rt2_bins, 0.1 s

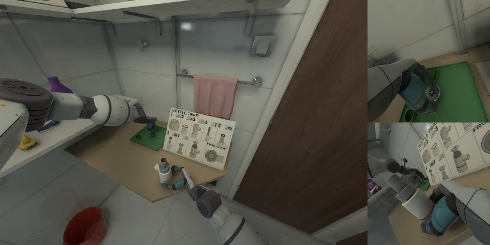R 574 156 26, -1 95 -30, 100 1 0, 58, tips 22 19 153, 29 97 155, 6 98 155. L 924 366 54, 1 -2 -100, -99 -16 0, 68, tips 22 -13 154, 34 -102 155, 9 -102 154. Base. Camera 212 12 658, 81 11 -57, 14 -99 0

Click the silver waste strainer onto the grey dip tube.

0 128 128 128 128 128 128 162 128 128 128 128 128 128 128 128 128 128 128 127 128 128 138 108 128 128 128 128 128 128 128 128 128 128 128 128
